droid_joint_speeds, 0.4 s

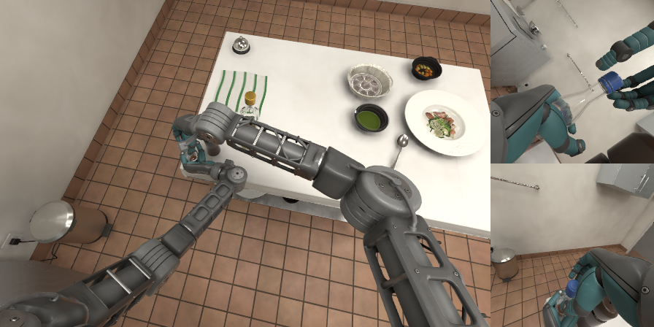R joints 67 -2 -87 74 63 -48 36, 467 253 181, -24 20 -95, 67 74 -1, 45, tips 15 17 124, 21 76 125, 4 77 125, -12 77 122. L joints 11 -2 -26 62 96 102 19, 506 290 81, 77 64 2, 64 -77 1, 2, tips 16 -13 124, 20 -28 97, 6 -30 90, -9 -29 88. Torso joints 539. Base. Head 11 69. Camera 215 11 778, 35 7 -93, 20 -98 0

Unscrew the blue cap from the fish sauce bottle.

[0.00, -0.01, 0.01, -0.03, 0.03, -0.01, -0.03, 0.53, 0.000, 0.000, 0.000, 0.000, 0.000, 0.000, 0.000, 0.000, 0.000, 0.000, 0.000, 0.000, 0.00, 0.00, 0.00, 0.00, 0.00, 0.00, 0.00, 1.00, 0.000, 0.000, 0.000, 0.000, 0.000, 0.000, 0.000, 0.000, 0.000, 0.000, 0.000, 0.000, 0.000, 0.000, 0.000, 0.000, 0.00, 0.00]
